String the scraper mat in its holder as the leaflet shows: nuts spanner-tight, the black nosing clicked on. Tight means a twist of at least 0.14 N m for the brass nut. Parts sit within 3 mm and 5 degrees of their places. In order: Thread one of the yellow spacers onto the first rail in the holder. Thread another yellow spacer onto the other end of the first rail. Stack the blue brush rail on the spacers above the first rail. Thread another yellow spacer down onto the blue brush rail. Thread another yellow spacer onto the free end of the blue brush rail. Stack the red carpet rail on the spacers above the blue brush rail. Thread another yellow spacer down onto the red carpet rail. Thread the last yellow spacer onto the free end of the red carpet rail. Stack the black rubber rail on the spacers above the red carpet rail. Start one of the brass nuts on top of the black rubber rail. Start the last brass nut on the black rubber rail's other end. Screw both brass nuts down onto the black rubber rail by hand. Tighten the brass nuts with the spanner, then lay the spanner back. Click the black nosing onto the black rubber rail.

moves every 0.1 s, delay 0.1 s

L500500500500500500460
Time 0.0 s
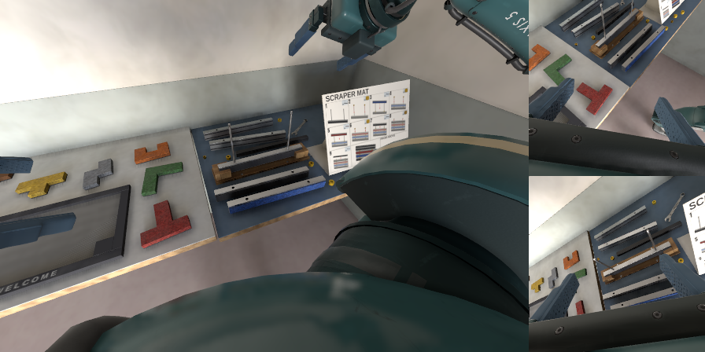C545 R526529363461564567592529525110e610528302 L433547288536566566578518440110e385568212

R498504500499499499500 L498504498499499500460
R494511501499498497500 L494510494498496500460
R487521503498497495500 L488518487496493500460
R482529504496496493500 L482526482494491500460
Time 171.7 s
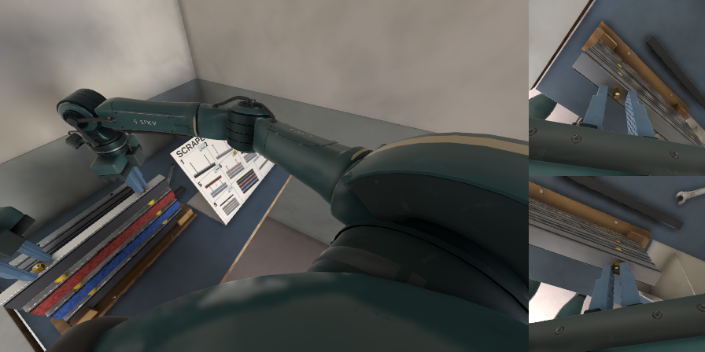C545 R418597332500600500510500600011e493550331 L391599282501600500499500600026e378549207

R500501500500554500500
R500501500500554500500e499507498
R500501500500554500500
R500501500500554500500
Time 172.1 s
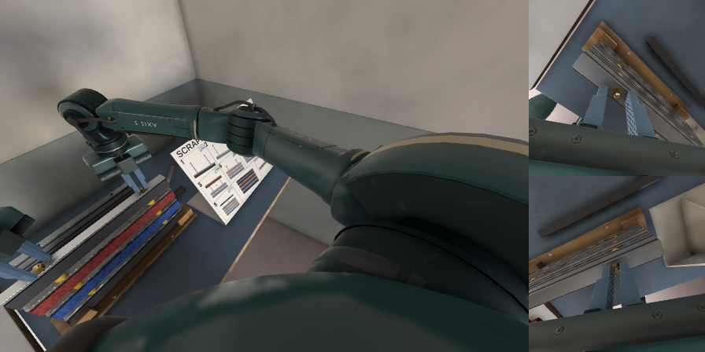C545 R418597332500600500572500570011e493552331 L391599282501600500499500600026e378549207

R500501499500554500500
R500501499500554500500
R500501499499553500500
R500501499499553500500
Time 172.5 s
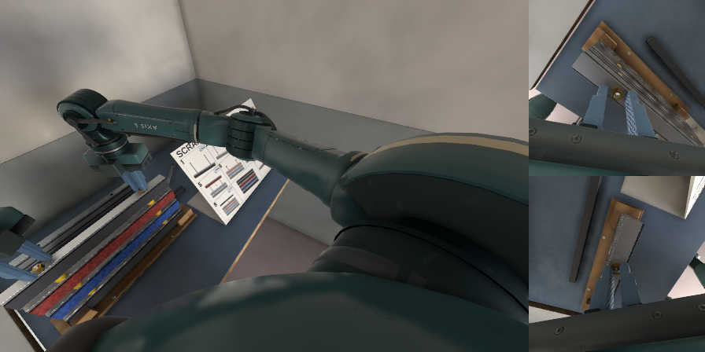C545 R418597332500600500599500487011e492554330 L391599282501600500499500600026e378549207

R500501500499554500500
R500501500500554500500e497508496
R500501500500553499500
R500501499500540500500
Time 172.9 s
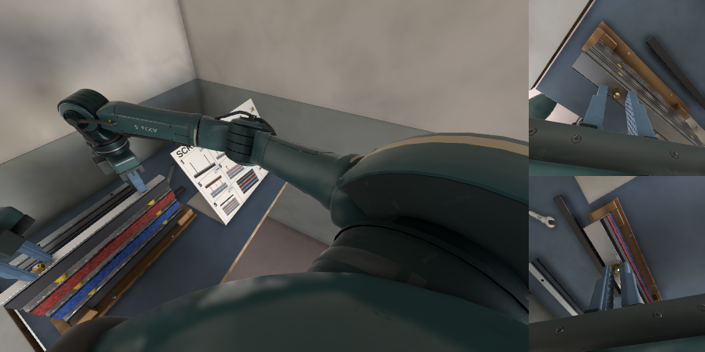C545 R418597332500600500567500426011e492556329 L391599282501600500499500600026e378549207

R499501500500522500500
R499501500499512500500
R500501500500510500500
R500501500500510500500
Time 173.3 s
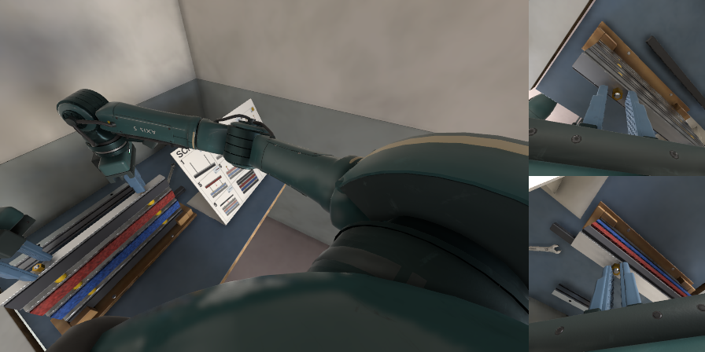C545 R418597332500600500537500407011e491558328 L391599282501600500499500600026e378549207

R500501500500510500500
R500501500500511500500
R500501500500512500512
R500501500500508500500
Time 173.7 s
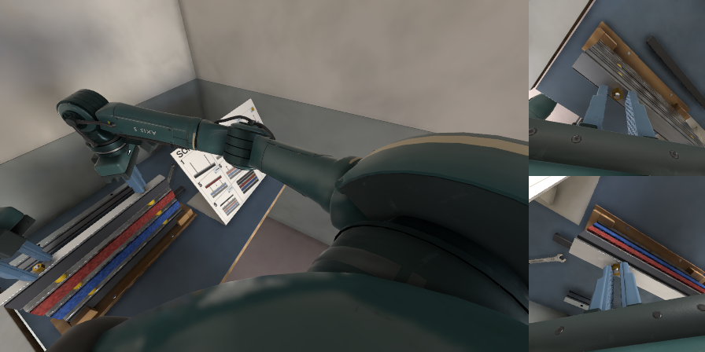C545 R418597332500600500520500402014e491558328 L391599282501600500499500600026e378549207

hold
R500500501
hold
hold
hold
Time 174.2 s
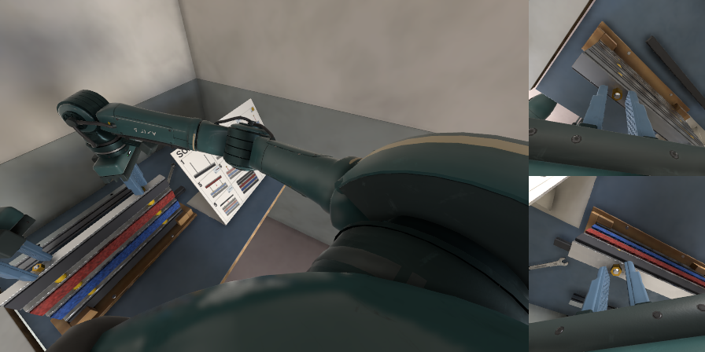C545 R418598332500600500518500402023e491559328 L391599282501600500499500600026e378549207

hold
R500500500500484500500
R500500500500466500500
R500500500500454500500
R500500500500448500500
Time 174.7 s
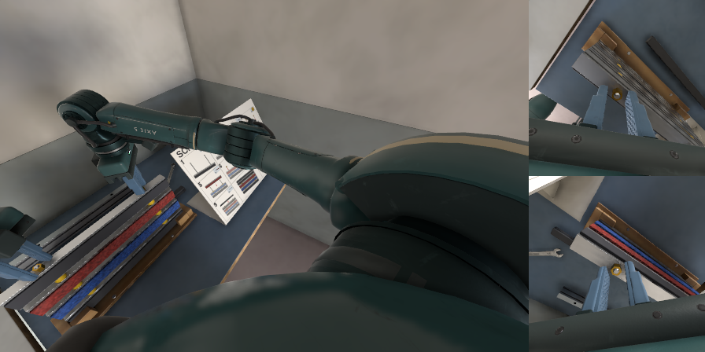C545 R418598332500600500549500413023e492557329 L391599282501600500499500600026e378549207

R500500500500446500500
R500499500500446500500
R500500500500445500500
R500500500500445500500
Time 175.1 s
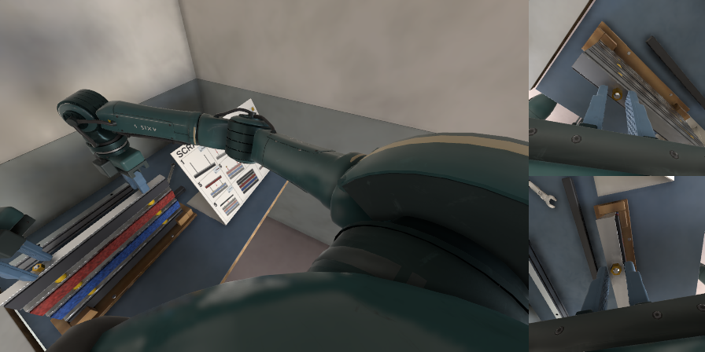C545 R418597332500600500597500475023e492554330 L391599282501600500499500600026e378549207

R500500500500445500500e501498501
R500500500500445500500
R500500500500445500500
R500500500500445500500
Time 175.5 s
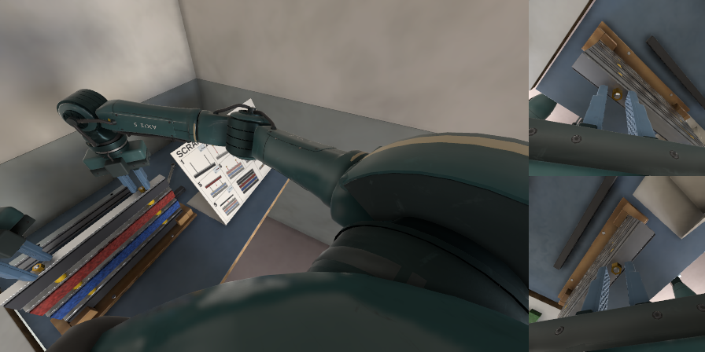C545 R418598332501600500589500545023e492553330 L391599282501600500499500600026e378549207

R500500500500445500500
R500500500500446500500
R500500500500446500500
R500500500500445501500
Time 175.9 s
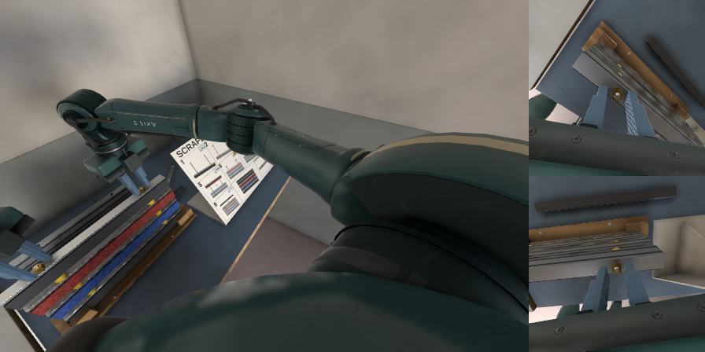C545 R418598332501600500528500596023e492551331 L391599282501600500499500600026e378549207

R500500500500445501500
R500500500500445500500
R500500500500445500500
R499500500500445500500
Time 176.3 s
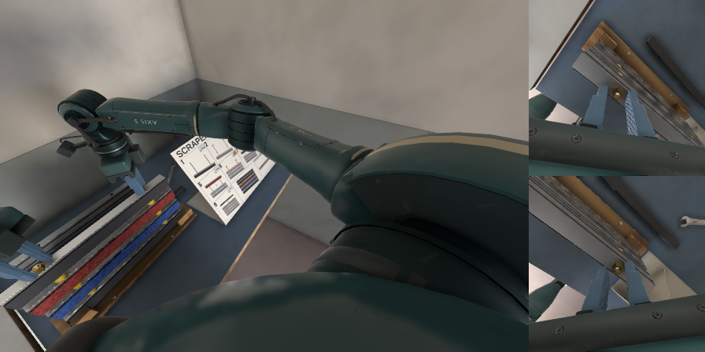C545 R418598332500600500441500581023e493548332 L391599282501600500499500600026e378549207

R500500500500445500500
R500500500500445500500
R500500500500445500500
R500500500500446500500e500499500
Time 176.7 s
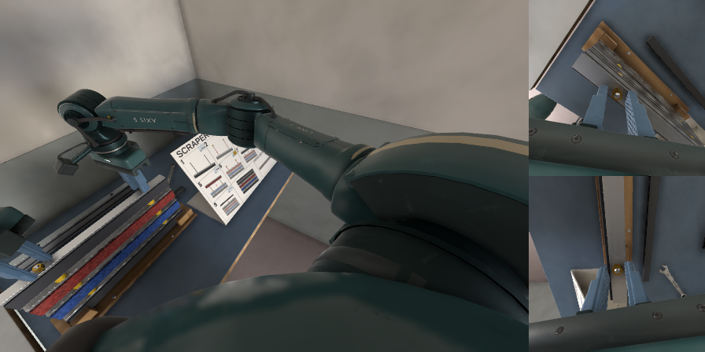C545 R418598332500600500401500511023e493547332 L391599282501600500499500600026e378549207

R500500500500446500500
R500500500500447500500
R500500500501455500500
R500500500500465500500
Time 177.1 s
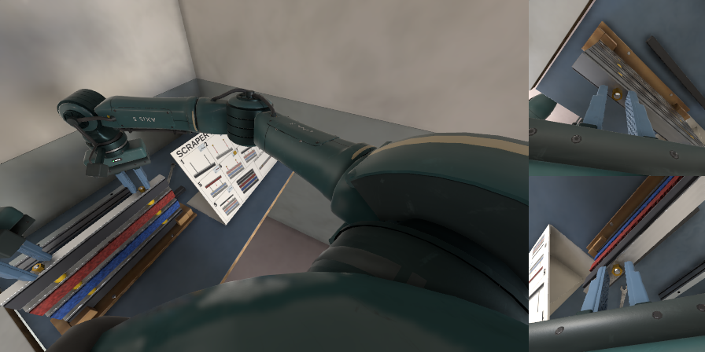C545 R418597332500600499417500445023e493546332 L391599282501600500499500600026e378549207

R500500500500475500500
R500501500500484500500
R500501500500492500500
hold
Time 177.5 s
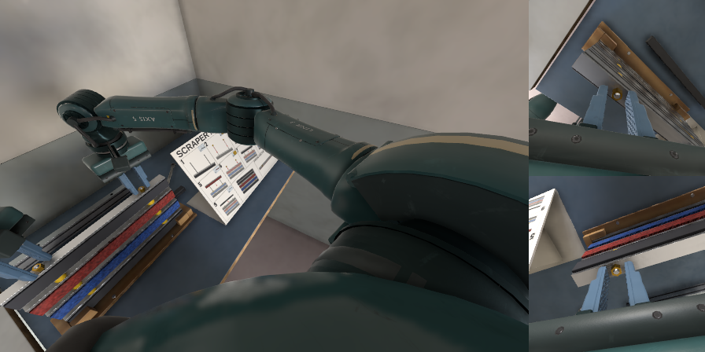C545 R418598332500600500445500416023e493545332 L391599282501600500499500600026e378549207

hold
R500500500500501500489
hold
hold
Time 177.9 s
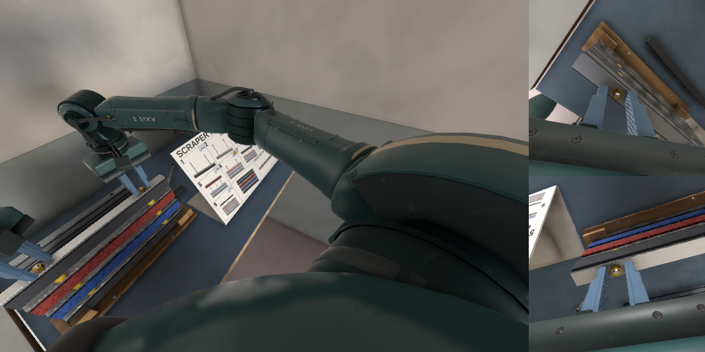C545 R418598332500600500446500416015e493545332 L391599282501600500499500600026e378549207

hold
R500500500500500500497
hold
R500500500500500500496
R500500500500500500508
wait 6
R499500499
hold
hold
R499500499500516500500
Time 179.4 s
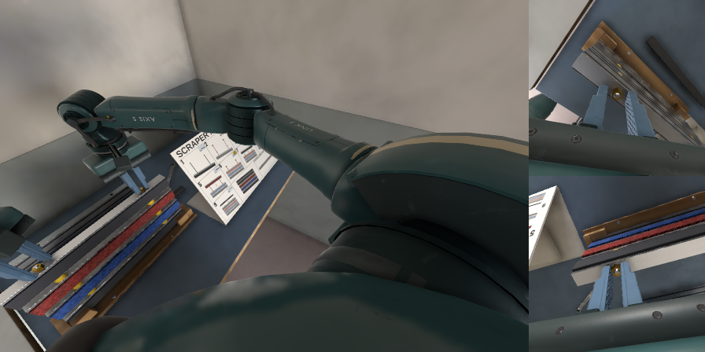C545 R418598332500600500446500416013e493545332 L391599282501600500499500600026e378549207

R500500499500534500500
R500500499500546500500
R499500499500552500500
R499500499500554500500e500507498
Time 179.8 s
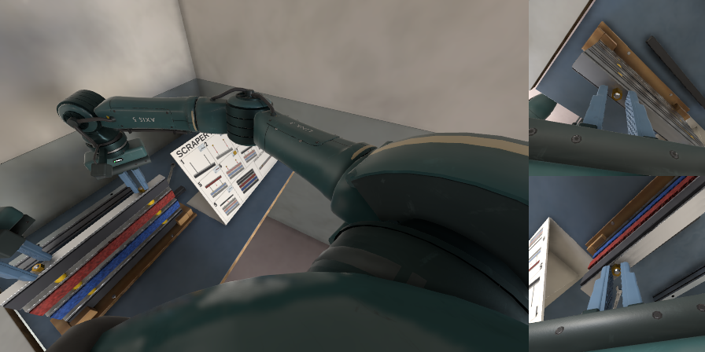C545 R418598332501600500407501463013e493546332 L391599282501600500499500600026e378549207

R500499499500554501500
R500499500500555501500
R500499500499555500500
R500499500499555500500
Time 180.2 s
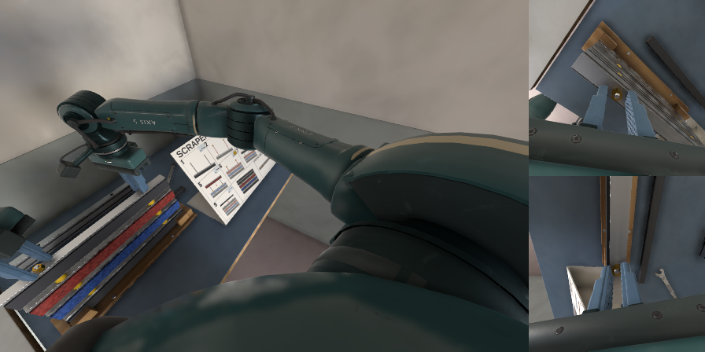C545 R418598332500600500409501542013e493548332 L391599282501600500499500600026e379549207

R500499500500555500500
R500499499500555500500
R500499499500555500500
R500499499500554500500
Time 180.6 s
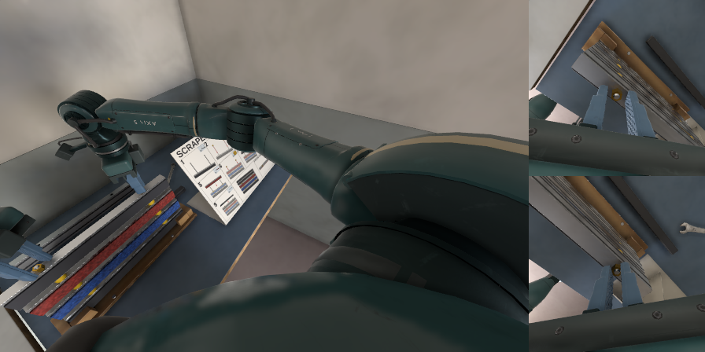C545 R418598332500600500460500592013e493549331 L391599282501600500499500600026e379549207

R500499500500552500500
R500499500500540500500
R500500499500487500500
hold
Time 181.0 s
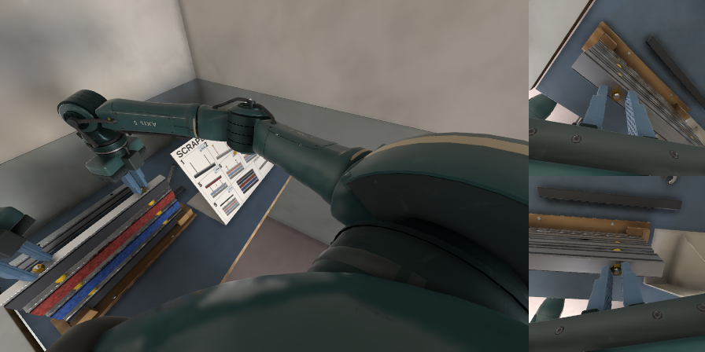C545 R418598332500600500506500600011e493550331 L391599282501600500499500600026e378549207

hold
hold
hold
R500501500500517500500
R500501500500534500500
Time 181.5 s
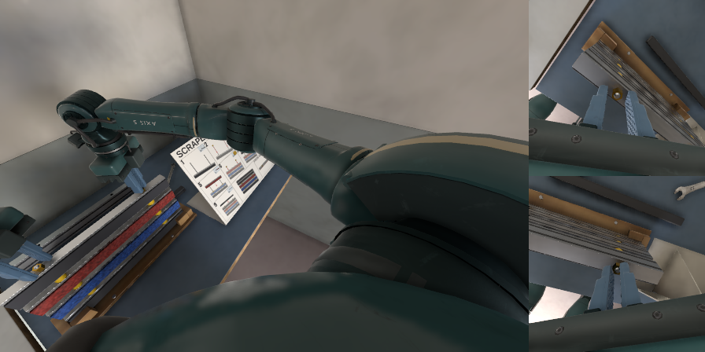C545 R418598332500600500499500600011e493550331 L391599282501600500499500600026e378549207

R500502500500545500500
R500502500500551500500
R500502500499553500500
R500502500499553500500
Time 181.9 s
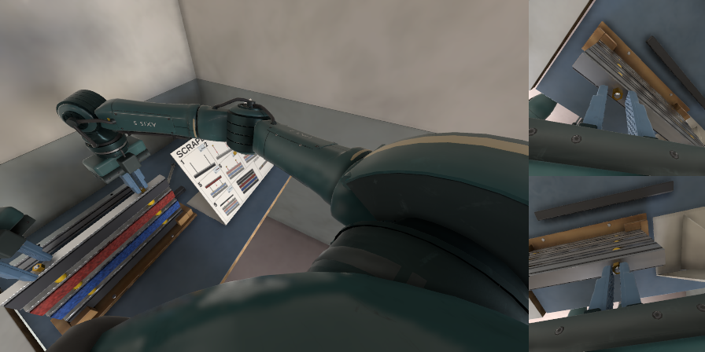C545 R418598332500600500555500584011e492551331 L391599282501600500499500600026e378549207

R500502500500553500500
R500502500500554500500e498509497
R500502500500554500500
R500502500499553500500
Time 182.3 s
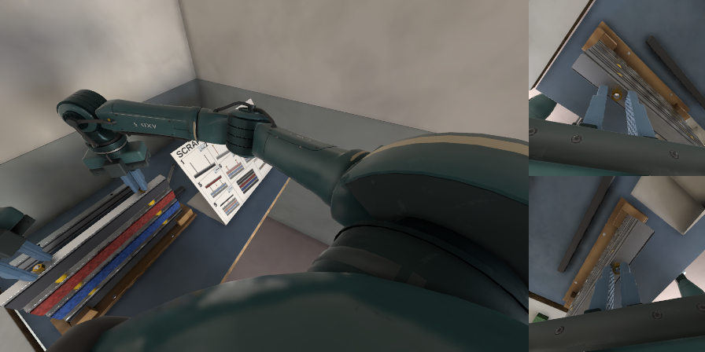C545 R418598332500600500600500510011e492554330 L391599282501600500499500600026e378549207

R500502500499553500500
R500502500500551500500
R500502500500539500500
R500502499499525500500
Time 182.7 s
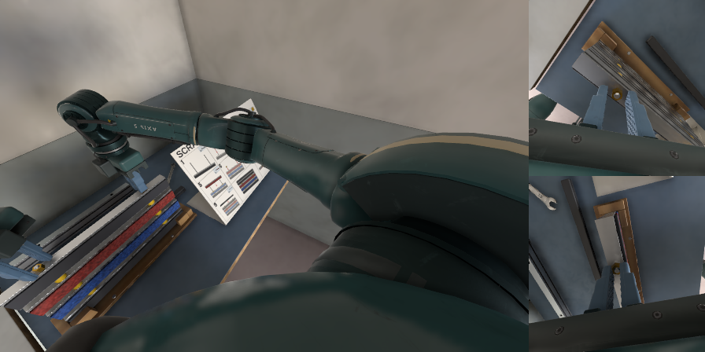C545 R418598332500600501579500439011e492555329 L391599282501600500499500600026e378549207

R500502499499519500500
R500502499500518500500
R500502499500517500500
R500502499500518500500
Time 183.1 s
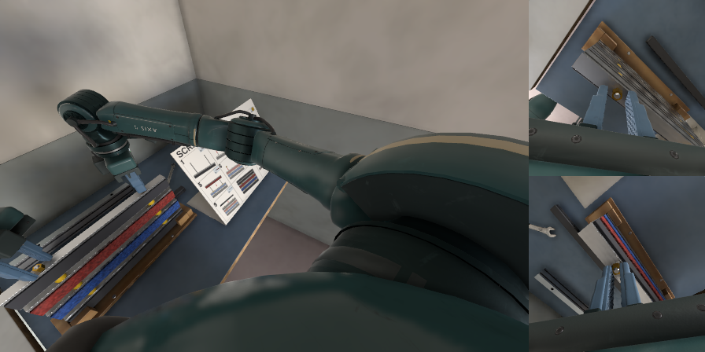C545 R418598332500600500558500418010e492556329 L391599282501600500499500600026e378549207

R500502500499523500500
R499502500499526500500
R499502500500522500500
R500502499500516500512
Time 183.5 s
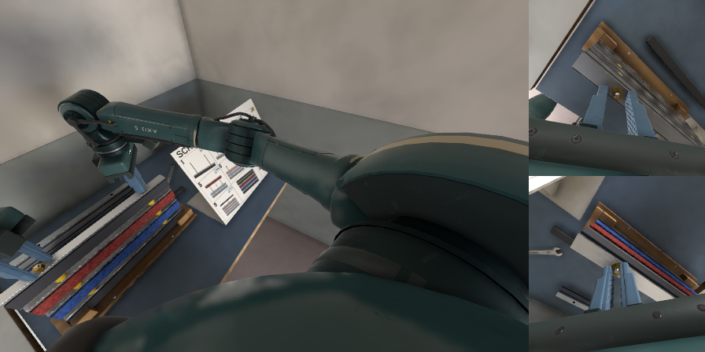C545 R418598332500600500531500405011e491557329 L391599282501600500499500600026e378549207

R500502499500508500500
hold
R500499500500500500500
hold
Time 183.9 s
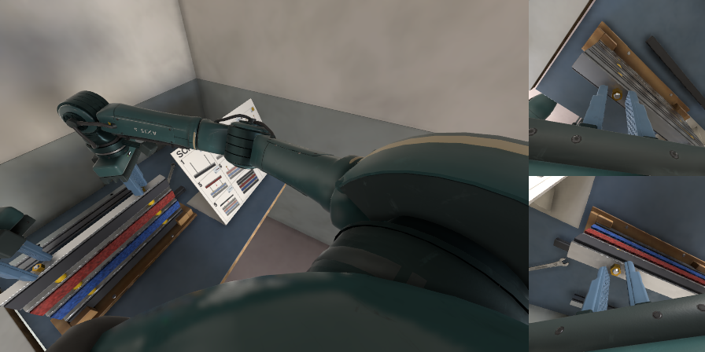C545 R418598332500600500517500401023e491558328 L391599282501600500499500600026e379549207

R500500501
hold
hold
R500500500
R500500500500497500500
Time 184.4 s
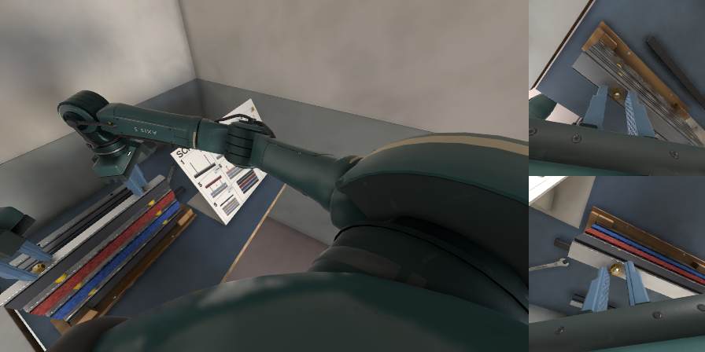C545 R418598332500600500517500401023e491558328 L391599282501600500499500600026e378549207

R500500500500483500500
R500500500500468500500
R500500500500455500500
R500500500500447500500
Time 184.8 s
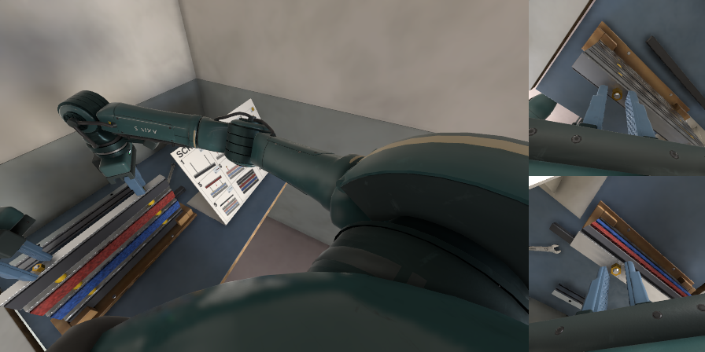C545 R418598332500600500556500417023e492556329 L391599282501600500499500600026e378549207

R500500500500444500500
R500500500500444500500
R500500500500444500500
R500499500500444500500e501497501
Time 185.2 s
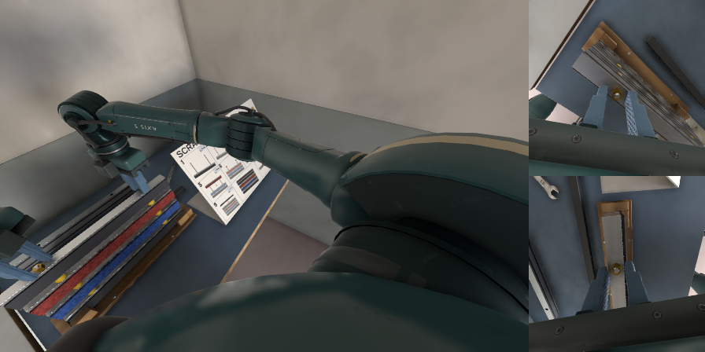C545 R418598332500600500597500476023e492554330 L391599282501600500499500600026e378549207

R500500500500444500500
R500500500500444500500
R500500501500444501500
R500500500500444501500
